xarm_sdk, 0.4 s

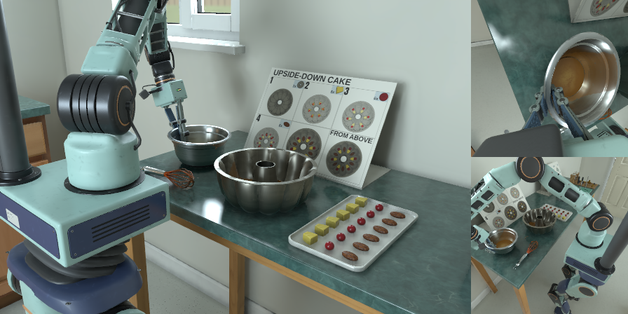R 490 295 56, 1 -35 -94, 3 -94 35, 10. Base. Camera -386 -697 473, 71 62 -34, 66 -75 0
arm.set_servo_cartesian([489.7, 295.1, 56.3, 159.7, -0.2, 1.9])
arm.set_gripper_position(61)
base.move(0.0, 0.0, 0.0)

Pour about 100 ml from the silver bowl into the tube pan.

arm.set_servo_cartesian([488.8, 294.6, 53.4, 159.3, -0.2, 1.9])
arm.set_gripper_position(227)
base.move(0.2, -0.1, 0.0)
